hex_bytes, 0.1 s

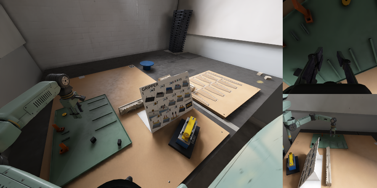R -408 489 420, 0 100 2, -4 -2 100, 43. Base. Camera 577, 0 62 79, 100 0 0

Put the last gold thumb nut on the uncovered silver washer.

92288A8487FB809666A48800800800
